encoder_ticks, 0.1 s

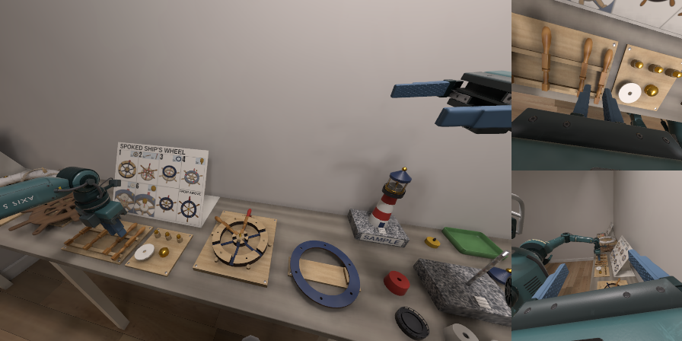R joints 48 46 14 108 -54 86 -26, 373 -246 486, 19 98 -7, 97 -18 13, 110. L joints 90 64 -102 80 -88 75 2, 502 433 77, 5 -2 -100, -24 -97 1, 23. Torso joints 381. Base. Camera 119 -2 525, 86 -2 -51, -2 -100 0
2596,2573,2205,3280,1430,3028,1755,110,3072,2778,891,2963,1050,2903,2074,23,381,0,0,2048

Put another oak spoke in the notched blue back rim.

2596,2573,2205,3280,1430,3028,1754,110,3051,2774,889,2897,1060,2912,2012,23,381,0,0,2048
